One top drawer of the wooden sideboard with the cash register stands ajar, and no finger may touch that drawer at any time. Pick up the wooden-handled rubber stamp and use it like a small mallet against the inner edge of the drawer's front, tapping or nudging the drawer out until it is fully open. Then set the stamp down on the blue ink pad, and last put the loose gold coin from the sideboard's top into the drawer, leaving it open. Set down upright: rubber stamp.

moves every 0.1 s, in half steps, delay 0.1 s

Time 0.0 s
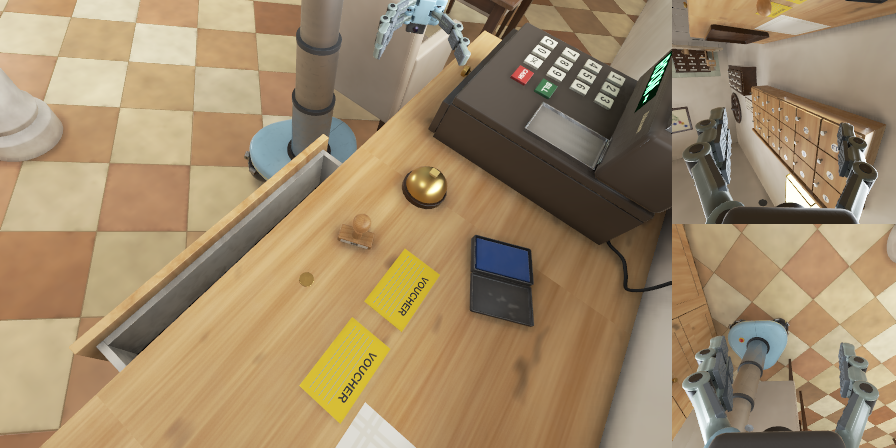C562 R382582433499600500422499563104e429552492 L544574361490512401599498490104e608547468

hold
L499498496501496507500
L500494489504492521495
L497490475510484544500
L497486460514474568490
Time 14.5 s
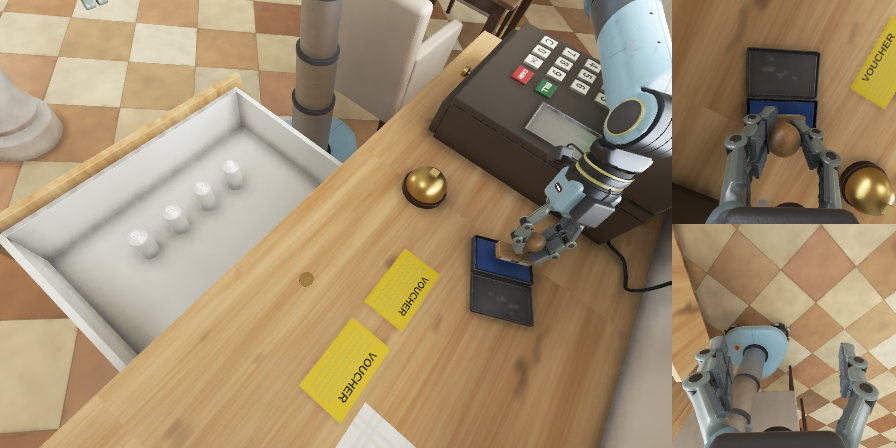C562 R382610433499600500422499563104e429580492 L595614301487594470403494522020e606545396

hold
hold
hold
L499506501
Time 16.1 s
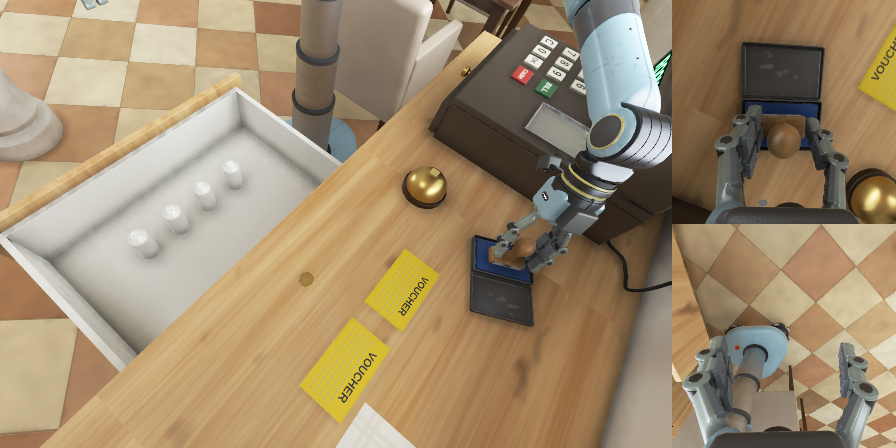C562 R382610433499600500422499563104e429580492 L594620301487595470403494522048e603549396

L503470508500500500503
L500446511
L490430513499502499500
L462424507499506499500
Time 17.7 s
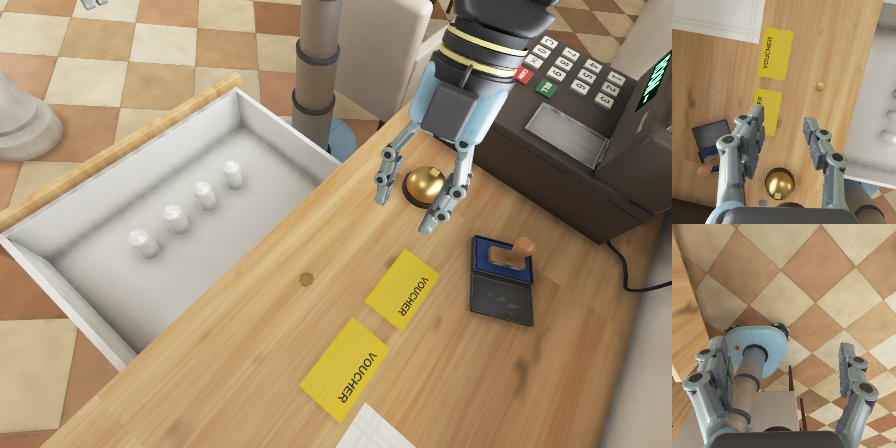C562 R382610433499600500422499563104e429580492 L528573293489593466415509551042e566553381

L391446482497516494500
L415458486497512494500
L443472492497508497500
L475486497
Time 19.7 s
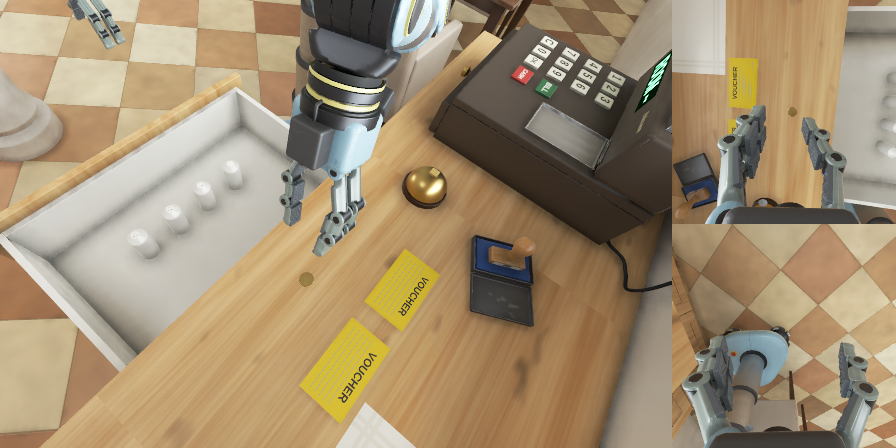C562 R382633433499600500422499563104e429602492 L505585290489593464421514560041e540566376

R501548501501500499500e500546500 L500542503e500546500
R500550503e500546500 L499542501e499546499
R500550503e500546500 L500544500e500546497
R501548504e501546501 L500542500e500546497
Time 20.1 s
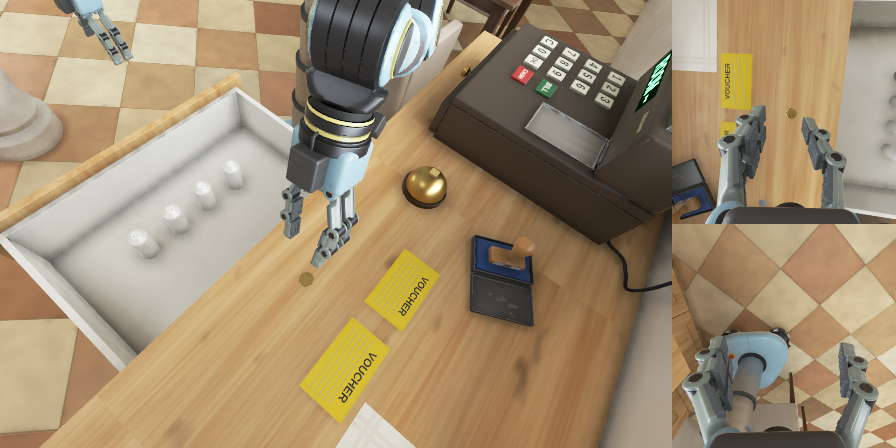C562 R382644433500600501422499563104e429612492 L505595290489593465421514560041e540576376

R503548503501500499500e500546500 L501542501e500546497
R503550503e500546500 L501540501e500546497
R503550503501500499500e500546500 L501542501e500546497
R503552503501500499500e500546500 L499542501e500546497
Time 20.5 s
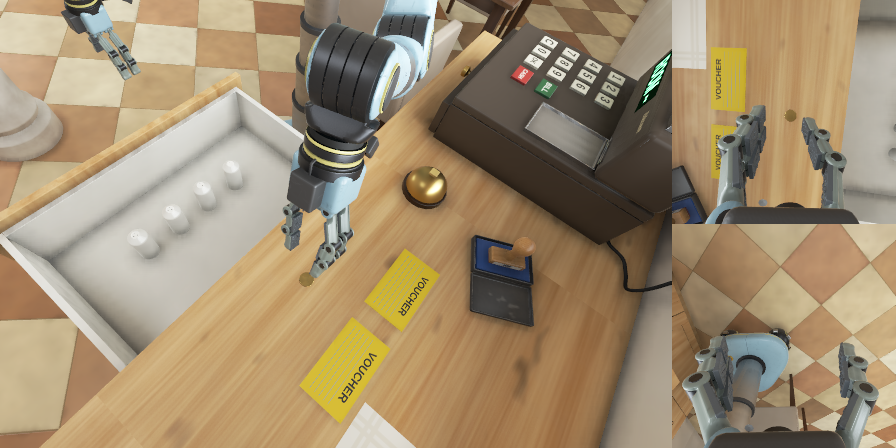C562 R382654434501600502422500563104e429621492 L505604290489593464421514560041e541586376

R503552503e500546500 L499542501e500546497
R503552503501500499500e500546500 L500540500e500546497
R501550504501500499500e500546500 L500540500e500546497
R501550504e500546500 L501540501e500546497
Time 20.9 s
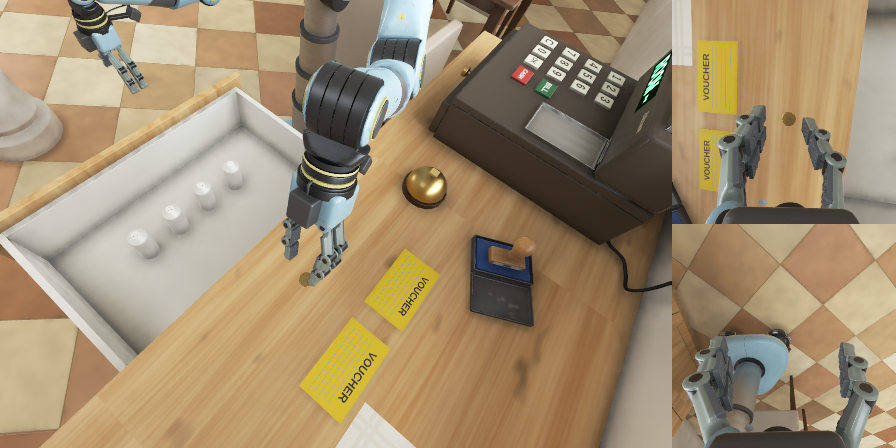C562 R383665434502600503422500563104e429631493 L505612290489593464421514560041e541595375

R501544504503500500500e500546497 L501534501e501544496
R503534503e499542496 L501524501e499538493
R503520500501500499500e499528496 L500512500e499524496
hold
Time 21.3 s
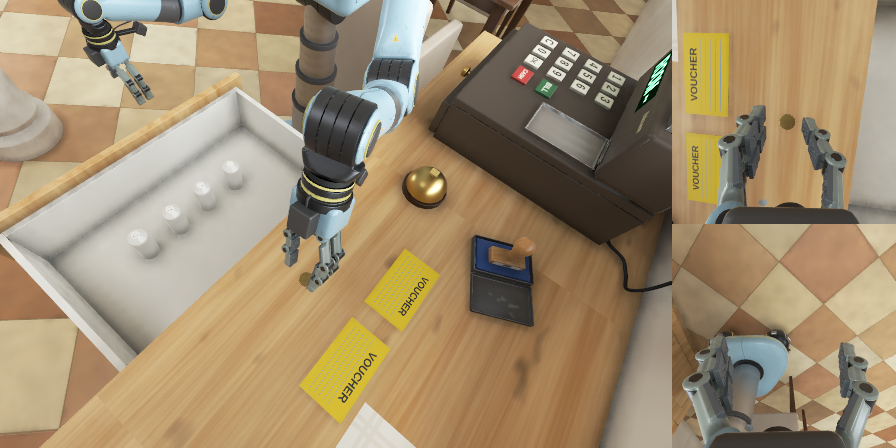C562 R383673435503600505422499563104e429639492 L505618290489593465421514560041e541603374

hold
hold
hold
hold
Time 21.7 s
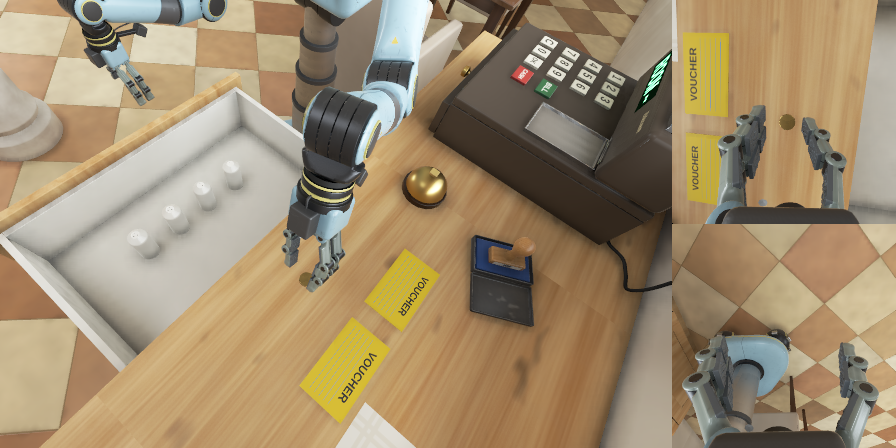C562 R383673435503600504422499563104e429639492 L505618290489593464421514560041e541603374

L500508503508500497500
L500520503518500496500
L500534503531500492500
L500546503540500489500
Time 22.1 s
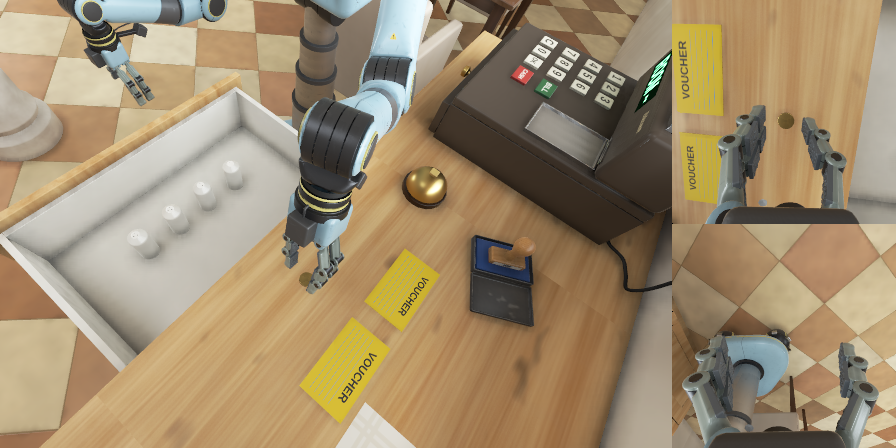C562 R383673435503600505422499563104e429639492 L505622290492597476421509561041e537598372

L500546503538500490500
L500540506530500493500
L500530506517500494500
L499520504
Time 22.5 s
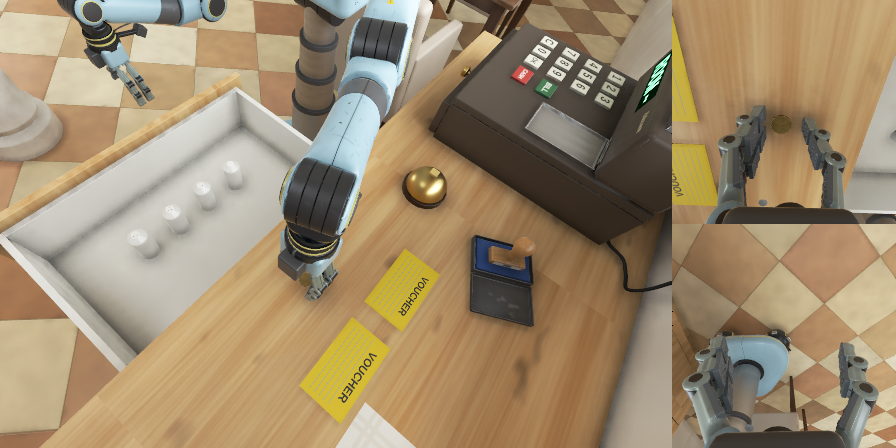C562 R383673435503600505422499563104e429639492 L505630291498600497422500562041e530582369

L490512507
L480512517
L460512531501500501497
L442512544501500501496
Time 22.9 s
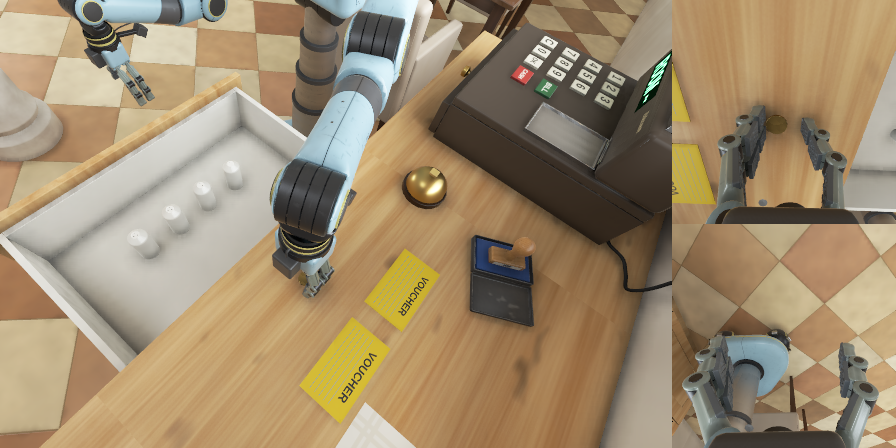C562 R383673435503600504422499563104e429639492 L502630294500600497422502562040e528584370

L434512550
L432512551
L438512548
L445512544
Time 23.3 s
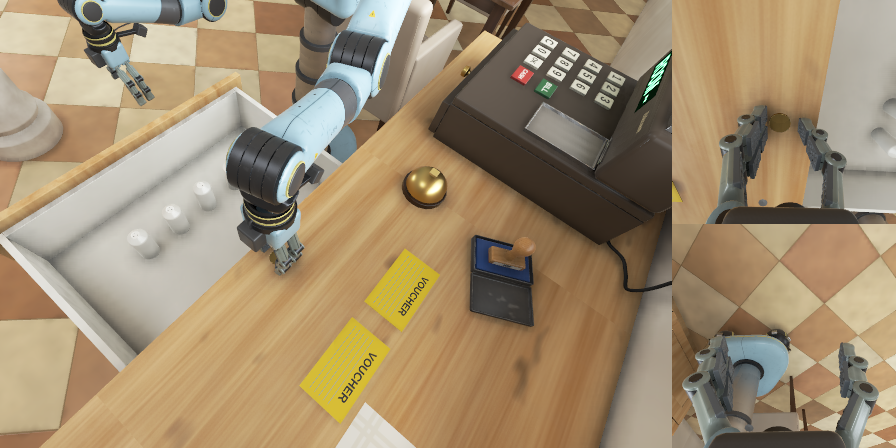C562 R383673435503600504422499563104e429639492 L490630303501600497422502562038e522593375

R500500500 L458512534
L472512523
L486512511
hold
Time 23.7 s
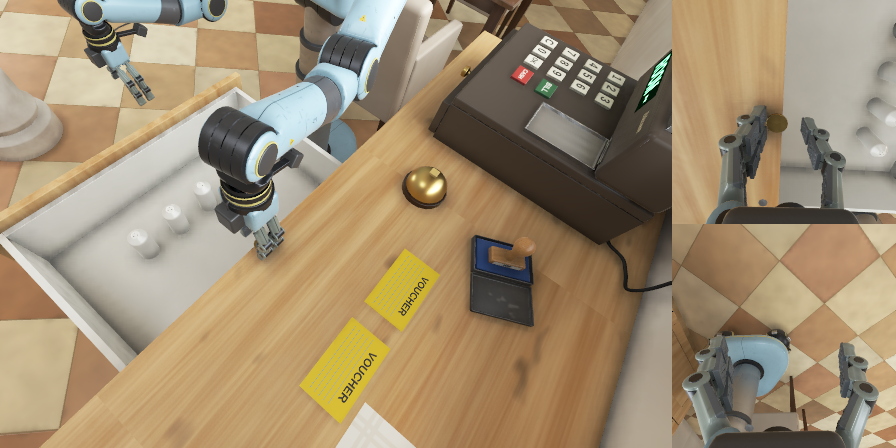C562 R383673435503600504422499563104e429639492 L485630307501600497422502562039e520596377

hold
L496512504501500504500
hold
hold
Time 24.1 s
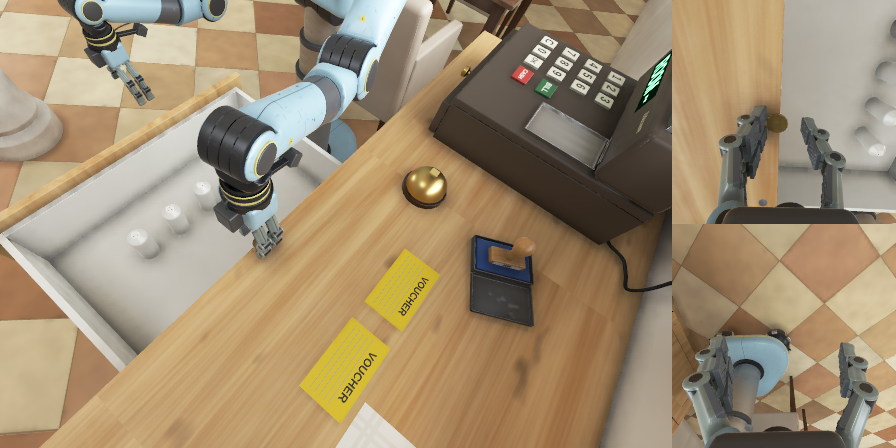C562 R383673435503600504422499563104e429639492 L484630308500600497422502562039e520596377

L499506501
L501500499500500503500
L506494497493500493500
L507488496483500480503
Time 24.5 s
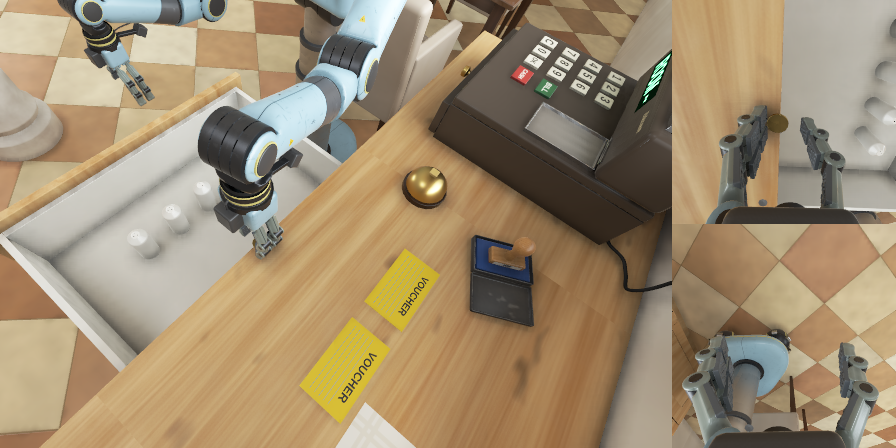C562 R383673435503600505422499563104e429639492 L484630307500600497422502563038e520596377

L504492499472500463500
L501500499463498452500
R499500501 L500504500459498445500
L500502500458498443500
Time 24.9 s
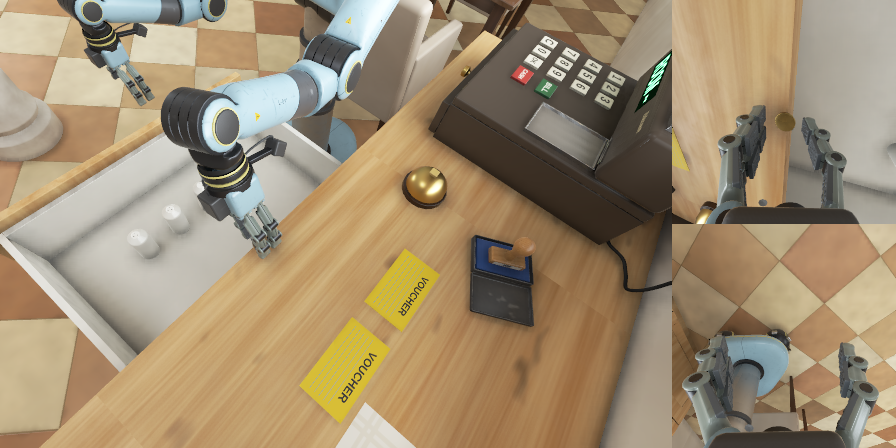C562 R383673435503600505422499563104e429639492 L485630307531591473428541556041e510602384

L500500503458500443500
L500498503460500446500
L499498501467500456500
L499498501477500469500
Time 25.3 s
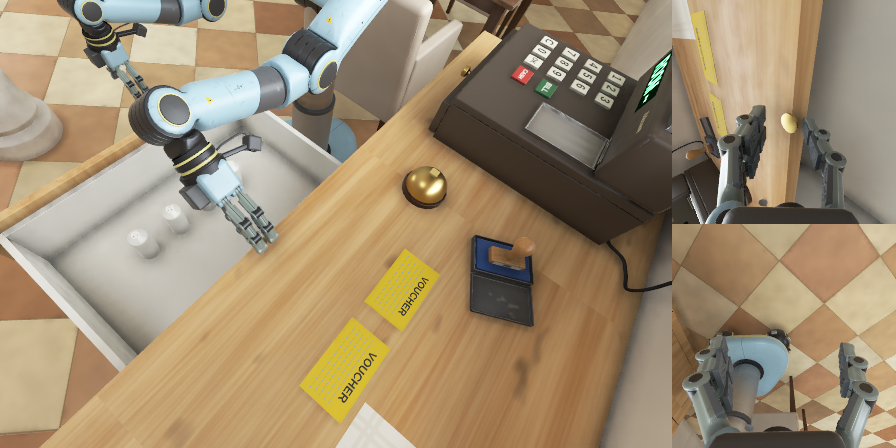C562 R383673435503600505422499563104e429639492 L485629307560564452449576540041e502607394

L499500501489500483500
L501500501494500494460
hold
hold
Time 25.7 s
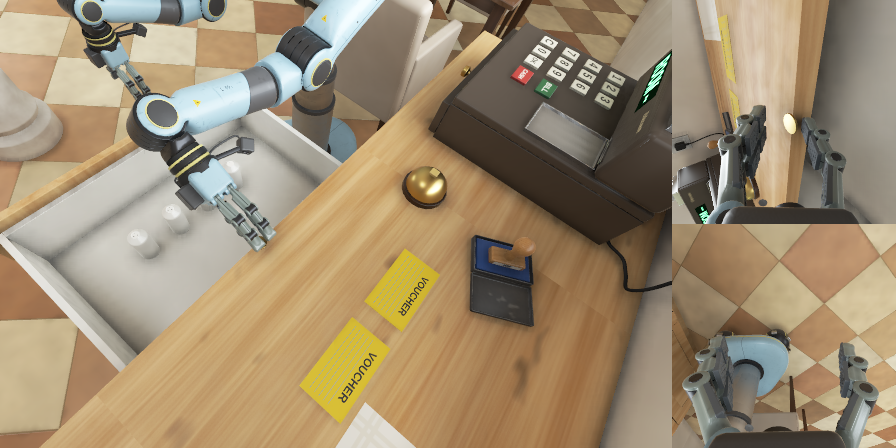C562 R383673435503600504422499563104e429639492 L485630307564557449455582535032e501608396

hold
hold
hold
L501498499
